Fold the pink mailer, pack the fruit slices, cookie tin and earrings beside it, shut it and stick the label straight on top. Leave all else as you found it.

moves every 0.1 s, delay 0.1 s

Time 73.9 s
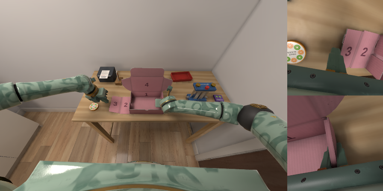C553 R531643345501579561600500498009e594579285 L441641341527595513596473498000e382556284 E502553

L510507501500500494500
L521503500500500492500
L525497500501500489500
L525493500501500487500
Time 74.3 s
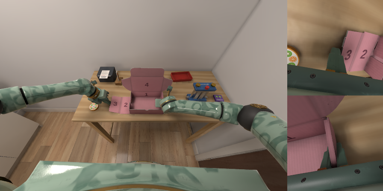C553 R531643345501579561600500498009e594579285 L444645342536593513593464499000e384560284 E502553

L530499498500500488500
L530506499500500492500
L522500499
L516492499
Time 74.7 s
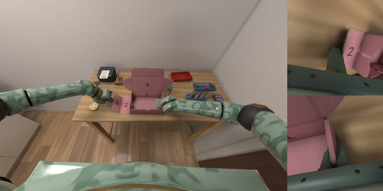C553 R532643345501580560600500498009e595579285 L454643342549586514587450499000e385563284 E502553

L511476501500500497500
L514471500500500494520
L518471500500500491500e496492500
L522474500500500489540
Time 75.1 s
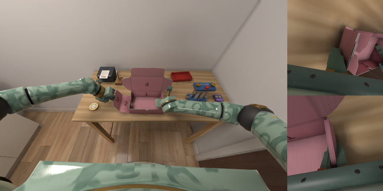C553 R531643345501579562600501498009e594579285 L460636342553584513584446499000e385562284 E502553

L528482500500500486525
L533489499500500484515
L536499499500500487500
L534505500500500491500
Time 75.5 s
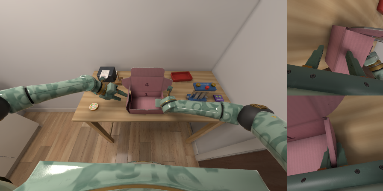C553 R531643345501579561600501498009e595579285 L471628341568572513573432499054e386563285 E502553

L525507501502497495500
L516506502505494500495
L509506502507493508500e505482514
L505505502508494516500e508477518
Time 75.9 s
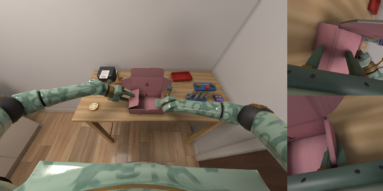C553 R531643345501579561600500498009e594579285 L482630342573566518567426499053e391568286 E502553

L504505503509494521495e512489515
L503507505511492526500
L502508508514492530495
L501511510516493531500
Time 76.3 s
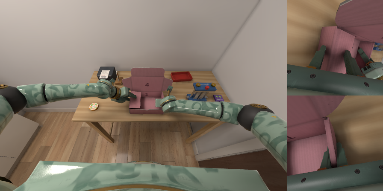C553 R531643345502580560600500497009e594579285 L483632343549580534586448498045e395563293 E502553

R498500500 L500513510517495529494
L498515508516496526495
L498516507513498522494e533514509
L497514505508499513494e520509504
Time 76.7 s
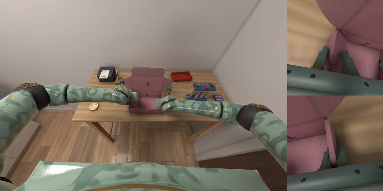C553 R531643345502580560600500496009e594579285 L483635346515583553599484498035e409568299 E502553

L497510502504500505500
L497507501
hold
hold
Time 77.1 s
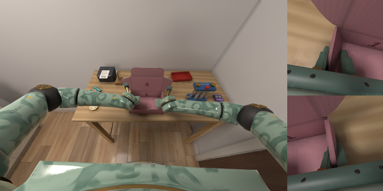C553 R531643345501579561600500498009e594579285 L482641347501579562600500498030e415571300 E502553

hold
hold
hold
L497500500500500500470
L495501500
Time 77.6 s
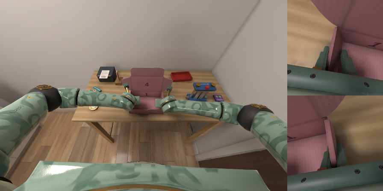C553 R531643345501579561600500498009e594579285 L482641347501579562600500498030e415571299 E502553

L496502500
L498502500
L498503500
L498503500
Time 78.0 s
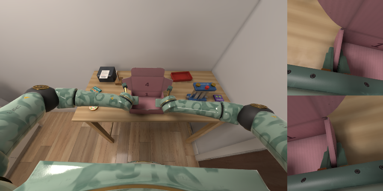C553 R531643345502579561600500498009e594579285 L480641347502579561600499498009e412570299 E502553

hold
hold
hold
L498505500500499500508
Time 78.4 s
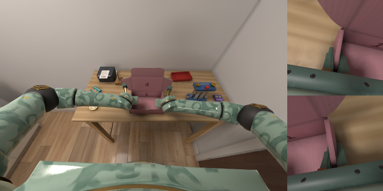C553 R531643345501580561600500498009e594579285 L480641347502579561600500497008e412570299 E502553

L497507500
L497510500
L497512500
L497514500
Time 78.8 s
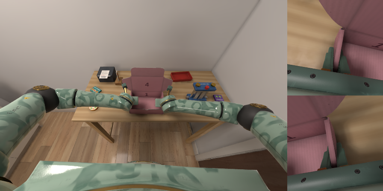C553 R531643345501580560600500497009e594579285 L480642348502578562600499498009e412571299 E502553

L497514500
L497514500
L497515500
hold
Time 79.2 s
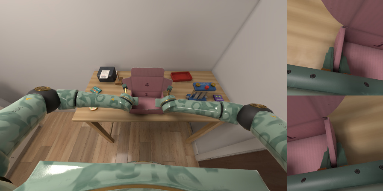C553 R531643345502580560600500497009e594579286 L480643348502579561600499498009e413572299 E502553

L497513501501499501511
L497511501502499503500
L496510501503500506500
L496510501503500507500
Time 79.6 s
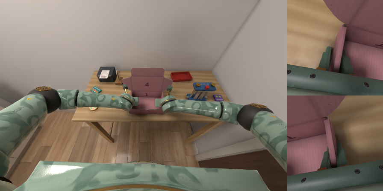C553 R531643345502580560600500497009e594579286 L480644347501580559600501498020e414572299 E502553

L497511501503500506500e510505501
L498511502
L499510502
L500504502504499497500
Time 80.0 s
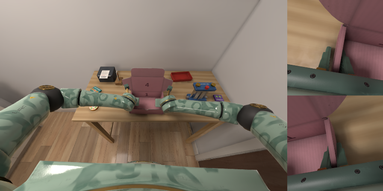C553 R531643345502580560600500497009e594579286 L479645347496581559600507497020e416571300 E502553

R498499502503499500519 L500497502504499492507
R499497505 L500495502
R501495507502499500500 L500496501
R502496506e501494503
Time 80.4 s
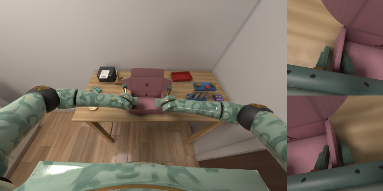C553 R531642345501579561600500498028e594579285 L479643347501580560600500498027e413571299 E502553

hold
L500499500
hold
L500499500500500499500
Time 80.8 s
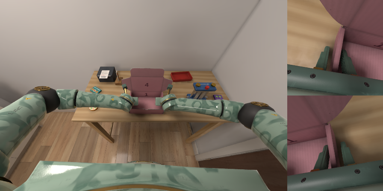C553 R531642347501579562600500498028e594577286 L480643347501579562600500498027e413571298 E502553

hold
R500496496 L500495495
R500489489 L500487487
R500479479 L499476476e490493500
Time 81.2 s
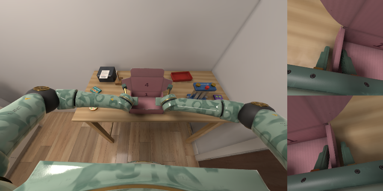C553 R531641346501579562600500498028e595577286 L480642347501579561600500498027e412571298 E502553

R500468468 L498465465e487489499
R505461464498500500522 L491459463498500501540
R513459468494500500500 L479458471496500501540
R526461477489501500500e528472496 L463466483493499500540
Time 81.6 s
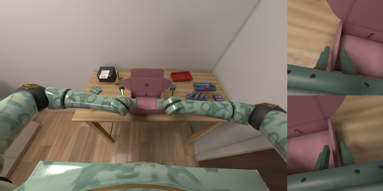C553 R532629335501579561600500498030e601575283 L478629335502579561600500498039e406567298 E502553

R538463488484501500500 L448477496490499500516
R547464494480501500500 L438487503488499500500
R550465496478501500500 L435494505487500500500
R551465496478502500500 L434500505487500500500
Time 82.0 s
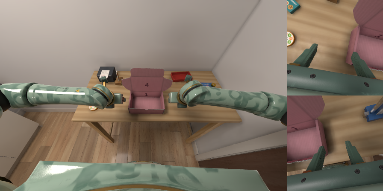C553 R546613328501590544600500498050e614561280 L458619331501586550600500499083e388556289 E502553

R550465497478502500500 L435505505488499500500e468481465
R543469497481501501500 L439515505489499500500e478488472
R531476498486500501500 L448528504490500500500
R519486499491500500500 L459534502492500501500
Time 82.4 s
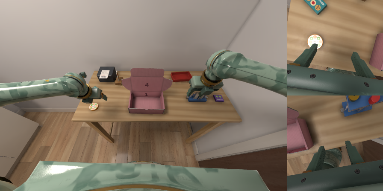C553 R566600326500599517600500496050e623548274 L432621334501594535600499499083e374548274 E502553

R509494500 L471529502495500501500
L483519501497500501500
R501499499500501500500 L493508500
R500499499
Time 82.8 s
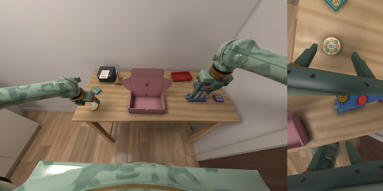C553 R571596326500600509600500497050e624545273 L419633335500597526600500499083e372550271 E502553

hold
hold
L499506500
L498514501
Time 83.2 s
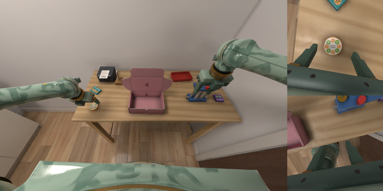C553 R571596326500600509600500496050e624545273 L418633335500597526600500499083e372551271 E502553

L498522501
L498526500
L499523500
L500516499
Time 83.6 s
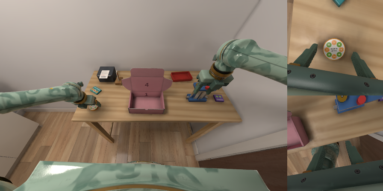C553 R571596326500600509600500496050e624545273 L418643335500597525600500499083e374554273 E502553

L501507499
hold
hold
L499500500500500500470
hold
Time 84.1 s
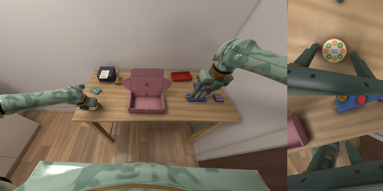C553 R571596326500600509600500496050e624545273 L418646335500597526600500499083e375556273 E502553

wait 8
L500499500
hold
hold
hold
L500491499
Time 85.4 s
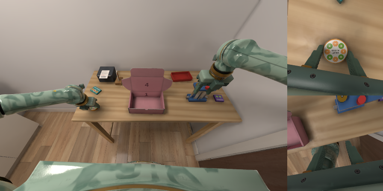C553 R571596326500600509600500496050e624545273 L418646335500597526600500499056e375556274 E502553

L503482499
L511470501
L523461502
L534455504e506486514
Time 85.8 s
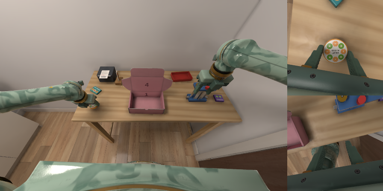C553 R571596326500600509600500496050e624545273 L419639335500597526600500499056e374554273 E502553

L543456504e512485522
L550463504e519489529
L555473505e526494534
R500500500 L560486506e535499538
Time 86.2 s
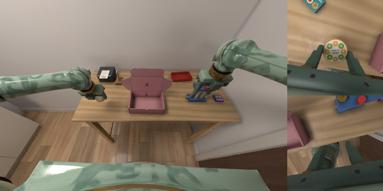C553 R571596326500600509600500496050e624545273 L439621337500597526600500499056e379549281 E502553

L564495507500501499500e543502539
L565499507
L565499506500501500500
L566499506
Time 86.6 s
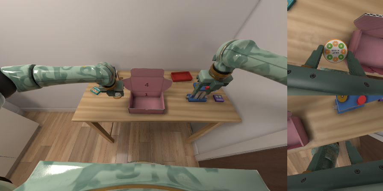C553 R571596326500600509600500496050e624545273 L465618340500597526600500499056e396549297 E502553

L565500506
L566501506
L564504507
L563508507500501499500
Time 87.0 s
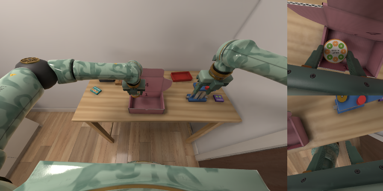C553 R571596326500600509600500496050e624545273 L489619342500597526600501498056e420550308 E502553

L559512506
L546511504
L532509503
L515504502
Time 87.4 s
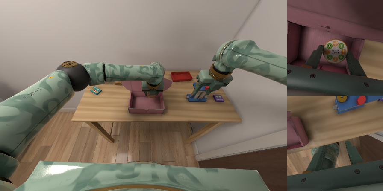C553 R570596326500600509600500496050e624545273 L514623344500597525600500498056e444555309 E502553

L504501501
hold
hold
hold
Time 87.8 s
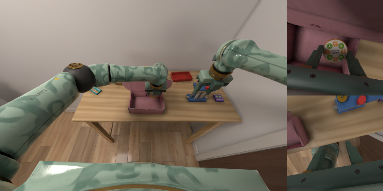C553 R571596326500600509600500496050e624545273 L517624344501597525600500498056e448556309 E502553

hold
L500507500
L501515500
L501527500
L501536501
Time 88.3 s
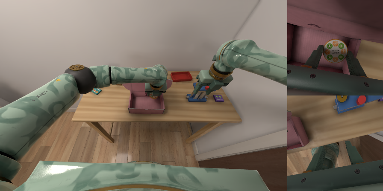C553 R571596326500600509600500496050e624545273 L517627345501597525600500498056e449558308 E502553

L501538500
L500533500
L500522499
L500513499
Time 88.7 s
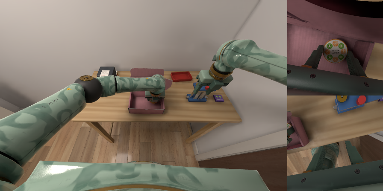C553 R571596326500600509600500496050e624545273 L518640345501597525600500498056e452566305 E502553

L500505500
hold
hold
L500500499500500500513
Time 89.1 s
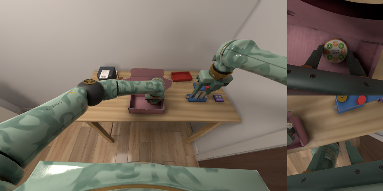C553 R571596326500600509600500496050e624545273 L518645345501597526600500497056e453568304 E502553

hold
hold
hold
L500497500
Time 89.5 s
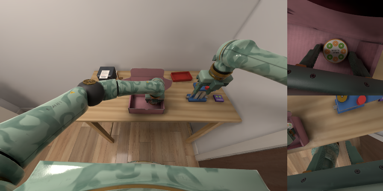C553 R571596326500600509600500496050e624545273 L518645345501597525600500497069e453568304 E502553

L500487499
L499475498e492484508
L496460496e485475512
L491450495500501500531
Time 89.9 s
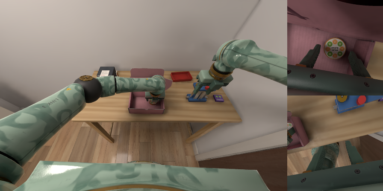C553 R570596326500600509600500496050e624545273 L517638344501597526600500497069e452565305 E502553

L475456493500504500500
L458470493500506500500
L443482492500508500500
L436489492499509500500
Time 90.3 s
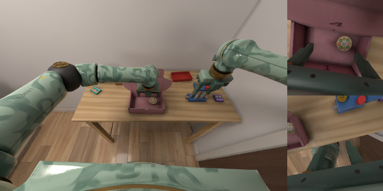C553 R570596326500600509600500496050e624545273 L505622342503596526600499491100e437555309 E502553

L433493491499510501500
L433493492500510501500
L433494495500510501500
L434495501499509500500
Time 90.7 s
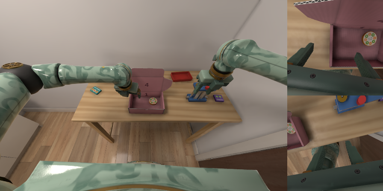C553 R571596326500600509600500496050e624545273 L478619339506596526597500477100e409552304 E502553

L436497512499509500500
L439498523500510500500
L441499530500510501500
L441499533500510501500
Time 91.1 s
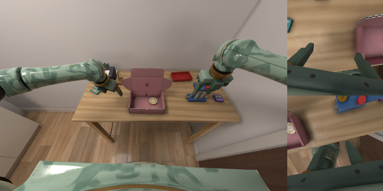C553 R571596326500600509600500496050e624545273 L452618346510597524593499464100e389550292 E502553

L441499534501510500500
L441500533501510500500
L442501533501509501500
L446504531501509501500
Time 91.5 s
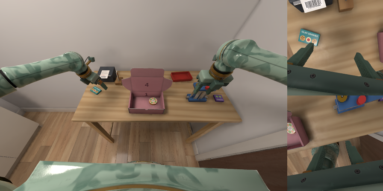C553 R571596326500600509600500496050e624545273 L428618360514597522587499451100e383550286 E502553

L457517525501507501500e509508508
L472530516500505501500e513512510
L486534508
L496530502
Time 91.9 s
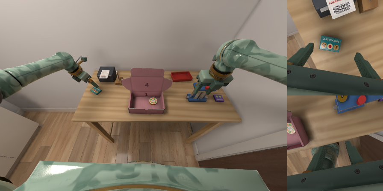C553 R571596326500600509600500496050e624545273 L412627369515597520582499443100e386553288 E502553

L501518500
hold
L501500500501500500500
hold
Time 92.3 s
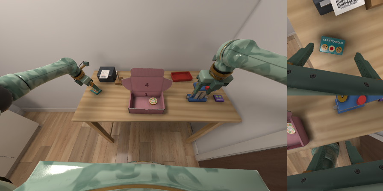C553 R571596326500600509600500496050e624545273 L412633369515597521582500443100e389557290 E502553

hold
L499506500500499500497
L497513501
L497522501500498500500
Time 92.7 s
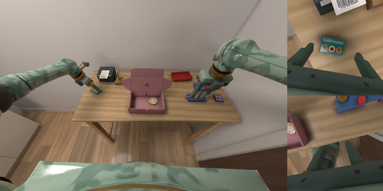C553 R571596326500600509600500496050e624545273 L411635369515597521583500444097e389558289 E502553

L497526501
L498523501
L499515500
L500507500
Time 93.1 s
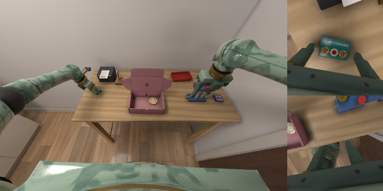C553 R571596326500600509600500496050e624545273 L411644370515597521584499445097e393563291 E502553

hold
hold
L499500499500499500474
hold
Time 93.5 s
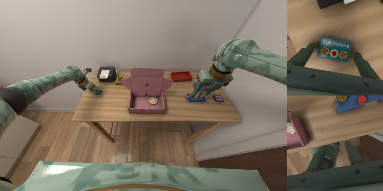C553 R571596326500600509600500496050e624545273 L411646370515597522584500445097e394564291 E502553

hold
L500499500
hold
L500499500500500500497
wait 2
L500491500
L501480499
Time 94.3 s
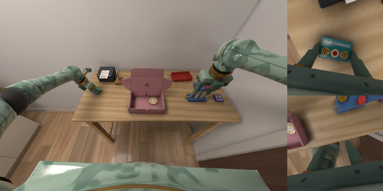C553 R571596326500600509600500496050e624545273 L410646370514597521584499446073e394564291 E502553

L501463498
L504452496
L514453488500498500500e479473490
L527463478500495500500
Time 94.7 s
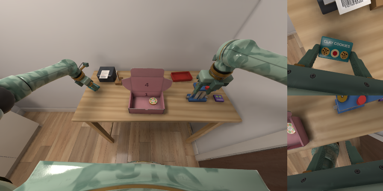C553 R571596326500600509600500496050e624545273 L411632369514597522584500446073e388558289 E502553

L540476467499492500500
L549487459499490500500
L553492456499489499500
L554493456499489499500
